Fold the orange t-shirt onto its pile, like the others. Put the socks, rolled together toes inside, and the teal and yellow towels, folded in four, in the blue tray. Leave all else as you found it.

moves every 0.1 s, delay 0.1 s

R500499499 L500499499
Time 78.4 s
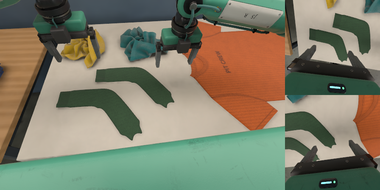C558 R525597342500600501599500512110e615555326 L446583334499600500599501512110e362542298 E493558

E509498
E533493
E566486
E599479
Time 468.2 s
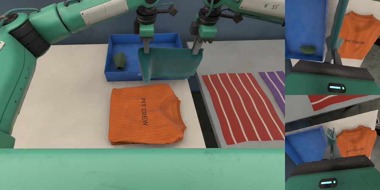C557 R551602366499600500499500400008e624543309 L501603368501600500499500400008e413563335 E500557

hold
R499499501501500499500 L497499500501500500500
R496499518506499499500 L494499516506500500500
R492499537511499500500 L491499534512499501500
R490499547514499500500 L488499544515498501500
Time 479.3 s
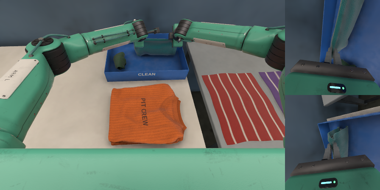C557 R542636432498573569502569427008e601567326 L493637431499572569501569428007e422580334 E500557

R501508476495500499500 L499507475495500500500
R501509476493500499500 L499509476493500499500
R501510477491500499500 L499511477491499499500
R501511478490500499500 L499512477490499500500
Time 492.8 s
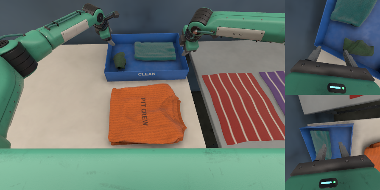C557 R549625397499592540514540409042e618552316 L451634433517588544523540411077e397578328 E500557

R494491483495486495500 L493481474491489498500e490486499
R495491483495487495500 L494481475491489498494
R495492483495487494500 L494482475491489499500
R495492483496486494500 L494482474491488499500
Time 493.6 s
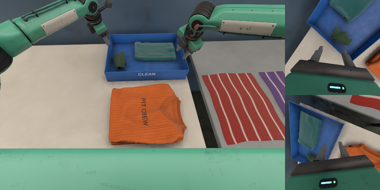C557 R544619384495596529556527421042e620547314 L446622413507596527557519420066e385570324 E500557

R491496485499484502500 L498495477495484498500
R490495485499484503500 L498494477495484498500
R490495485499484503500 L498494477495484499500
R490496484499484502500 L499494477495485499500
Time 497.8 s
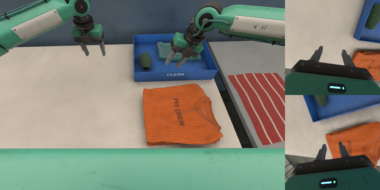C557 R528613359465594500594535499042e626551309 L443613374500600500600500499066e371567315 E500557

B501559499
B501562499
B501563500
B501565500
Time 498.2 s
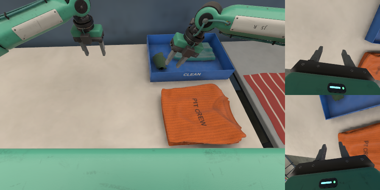C557 R528613359465594500594535499042e625551309 L443613375500600500600500499066e371568315 E500557

B501567499
B501570499
B501571499
B501572499
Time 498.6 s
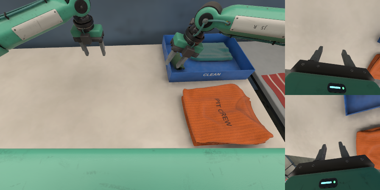C557 R528613359465594500594535499042e625551310 L443613374500600500600500499066e371568315 E500557

B502574499
B502574499
B501575499
B501575499
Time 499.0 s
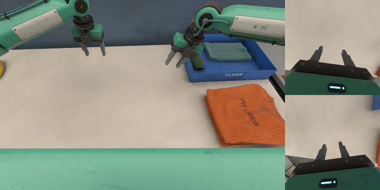C557 R528613359465594500594535499042e626551310 L443613375500600500600500499066e371568315 E500557

B501576499
B501576499
B501577499
B502576499
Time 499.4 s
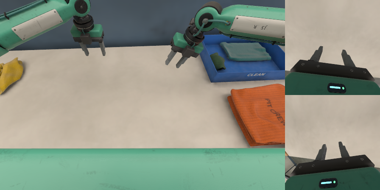C557 R528613359465594500594535499042e626551310 L443613374500600500600500499066e371568315 E500557

B502575499
B501575499
B501574499
B501573499
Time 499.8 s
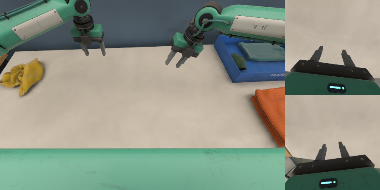C557 R528613359465594500594535499042e626551309 L443613374500600500600500499066e371568315 E500557

B501571499
B501570499
B501569499
B501567499
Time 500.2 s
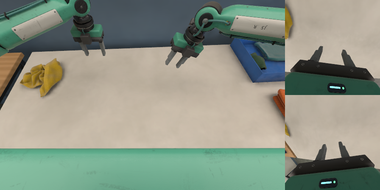C557 R528613359465594500594535499042e626551310 L443613375500600500600500499066e371568315 E500557

B501564500
B501562500
B501560499
B501557499
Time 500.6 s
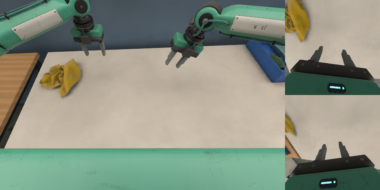C557 R528613359466594500594534499042e626551310 L443613375500600500600500499066e371568315 E500557

B501554499
B501552499
B501549499
B501546500
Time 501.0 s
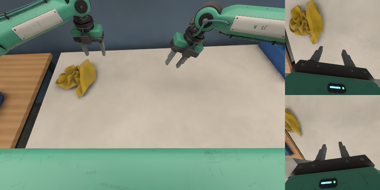C557 R528613359465594500594535499042e626551310 L443613375500600500600500499066e371568315 E500557

B501542500
B501539499
B500536499
B500532500
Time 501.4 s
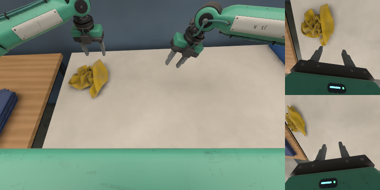C557 R528613359466594500594534499042e626551310 L443613375500600500600500499066e371568315 E500557

B500528500
B501524500
B501521500
B501517500
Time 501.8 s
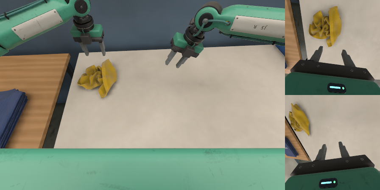C557 R528613359466594500594534499042e626551310 L443613375500600500600500499066e372568315 E500557

B500513499
B500509499
B500505500
hold
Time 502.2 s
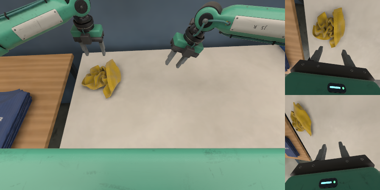C557 R528613359466594500594534499042e626551310 L444613374500600500600500499066e372568315 E500557

hold
L499507492502496494497
L497514485504493487500
L495517481505492484497
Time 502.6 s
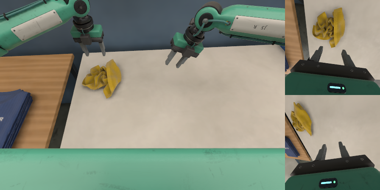C557 R528613359465594500594535499042e625551309 L443615373503600501600497501063e369569313 E500557

L495516482505491484493
L496516483504491484500
L497516483504492485497
L496517483504491485500
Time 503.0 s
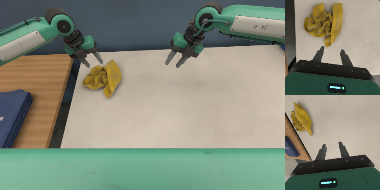C557 R528613359465594500594535499042e626551310 L442622366526596510595473513056e357576300 E500557

L496516483505491485497
L496515483505492484500
L496515483504492484497
L495515483504491485500
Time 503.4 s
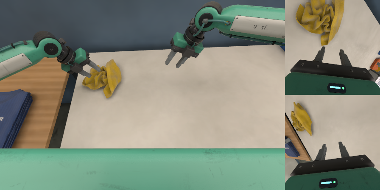C557 R528613359465594500594535499042e626551310 L440630359545587521584451522050e347580284 E500557

L495515483505491485496
L495515483505492485500
L495515483505492485497
L495515483504491484500
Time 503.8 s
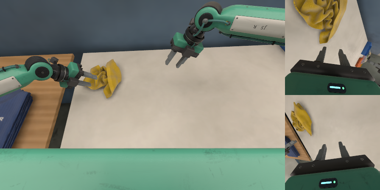C557 R528613359465594500594535499042e626551310 L438636352560573532567432528043e340580268 E500557

L496513485504492486500
L497507491503495491500
hold
L501499499
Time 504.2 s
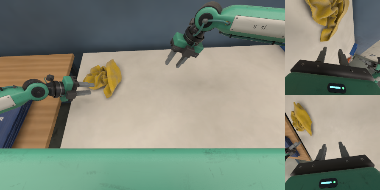C557 R528613359465594500594535499042e626551310 L436642347569558543549419531040e337579259 E500557

hold
hold
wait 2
L501499500
hold
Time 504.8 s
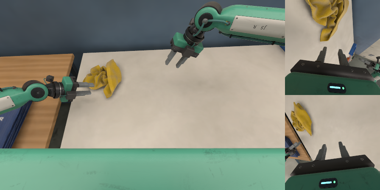C557 R528613359465594500594535499042e626551310 L436642347569558543549419531040e337579258 E500557

hold
hold
L505509501
L509519504
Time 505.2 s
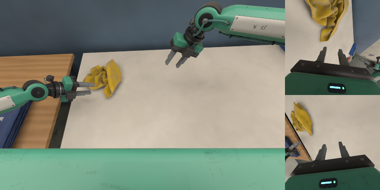C557 R528613359465594500594535499042e626551310 L436642347569558543549419531040e337579258 E500557

L511523505e508516515
L510522506
L510521505
L509521504
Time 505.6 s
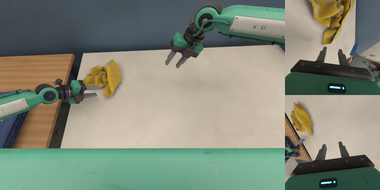C557 R528613359465594500594535499042e626551310 L440653349569558543549418531040e340586263 E500557

L506512502
L503503500
hold
L500499499
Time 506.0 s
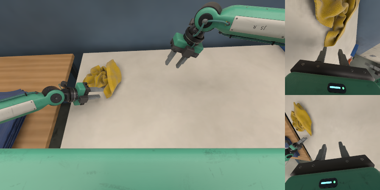C557 R528613359465594500594535499042e626551310 L442657351569558543549419531040e342590266 E500557

hold
R500499499500501500500 L499498499
R495499497498507499500 L496494498
R490499495496514499500 L493490498
R488500494495517499500 L492488497
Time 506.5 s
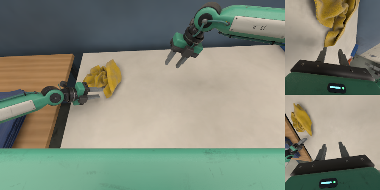C557 R527613359466594501594534495042e625550310 L441656350569558543549419531040e342589265 E500557

R488500495494517498500 L492488497
R488500495494517498500 L492487497
R488499495495517498500 L492487498500500500503
R489499495495517499500 L491488497
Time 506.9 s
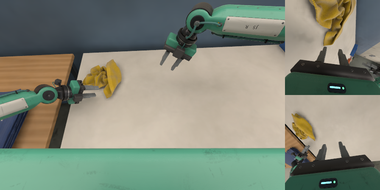C557 R522613357468595501590530468042e621549314 L438652350569558543549419531040e340585263 E500557

R489499495495517499497e487492508 L492488497
R489499494495517498500e487492508 L492488497
R488499494495517498500e488495508 L492487497
R488499495495517499500e487495508 L491488497
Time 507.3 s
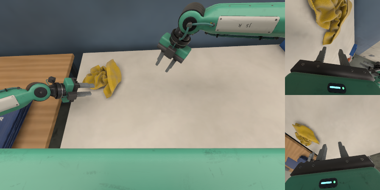C557 R517613355471596502579525444039e616545317 L434646349569558543549419531043e338581259 E500557

R488500495495517499500e487495508 L492488497
R489500494494517499500 L492488497
R489500494494517498500 L492487497
R489499495495517498500 L492488497
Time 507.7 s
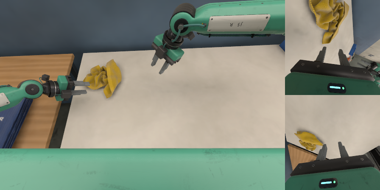C557 R511613353473596501562518424039e611543320 L430642348569558543549419531043e337577256 E500557

R488499495496517499500 L492489498
R488502496497518500500 L493491499501503501500
R487506497499518500500 L495493501501506501500
R487507498501517501500 L495494502501507501500
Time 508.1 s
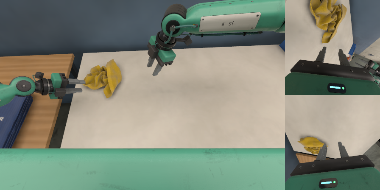C557 R506614352475597501540511409039e606542323 L426637348570558542550419530043e336574253 E500557

R487507497501517501497 L495494502501507501500
R488506497501518501500e485496506 L495494501500507500500
R487506497501518501500e484494506 L496493501501507500500
R487507498501517501500 L495494501501507501500
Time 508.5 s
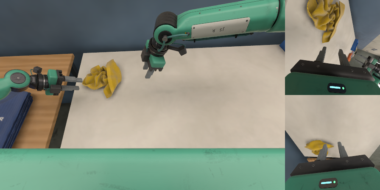C557 R499617351476597509515512402036e601540326 L423635349573558535553419524043e336574254 E500557

R488507497501517500500 L495494502501507501500
R488506497501518501500 L495494502501507501500
R489506498501517501500 L496494501501506501500
R494504498501510500500 L498495501500504500500
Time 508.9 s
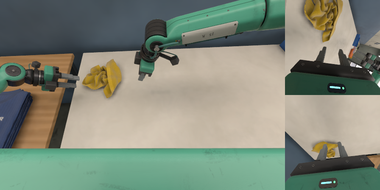C557 R494620350478596516488514402036e594539328 L421633350576559528556419517043e336575255 E500557

hold
L501499499
R501499499
hold
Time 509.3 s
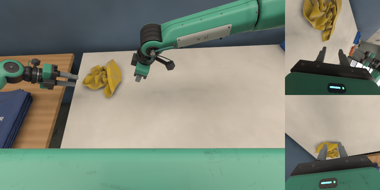C557 R492621350479596519479515403036e591539329 L420632350577558525557419514043e337575256 E500557

hold
hold
hold
R502500499
hold
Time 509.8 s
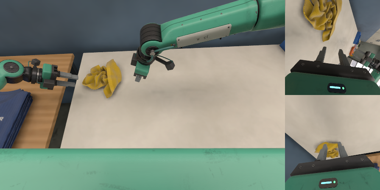C557 R492621350479596519480515403036e591539329 L420632350577559525557419515043e336575256 E500557

hold
hold
R495502498500508501500 L498497500501503501500
R490505498501515501497 L496495501501506501500
R487507498501518500500 L495494501501507501500
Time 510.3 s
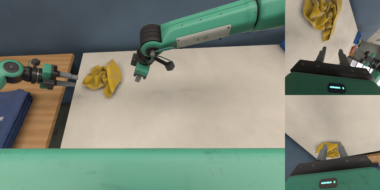C557 R491622350480596520475514404036e590539330 L419632350577559524557419513043e336576256 E500557

R487507497501518500500 L494494501501507501500
R488507497501517501500 L495493501501507500500e502501508
R489506497501517501500 L496493502501507500500
R489506497501518501500 L496494501501507501500
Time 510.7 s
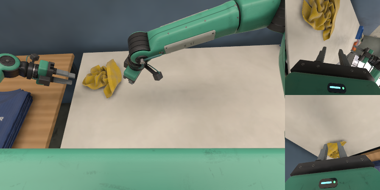C557 R485626350485596525451515414033e581541333 L417630351579559517559419506043e337576258 E500557

R488508497502518501500 L495494501500506501500
R487510498503517502500e475505504 L497496500500504500500
R486512499504516503500e477508504 L499498500
R486513499505515504500e478513504 L500498499
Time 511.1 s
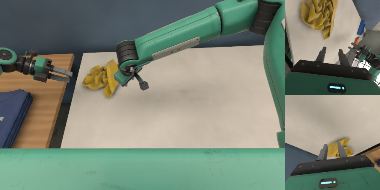C557 R480629349491595531430516431033e571543335 L415628352580559510560420500043e338577260 E500557

R487514499505515504500e479516504 L501497499500500501500
R487515499505515504500e478517503
R487514499505515504497e477515502 L500499499
R487514498505516504497
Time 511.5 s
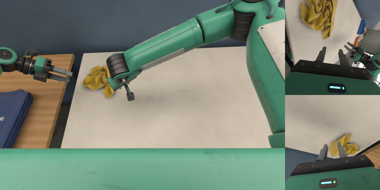C557 R473636349493592539415516450033e562549336 L415628352579560510560420500043e338577261 E500557

R487513499506516504500 L500498499
R487515498505515504500 L501498499
R487514499505515504500 L501497499
R487514499505515503500
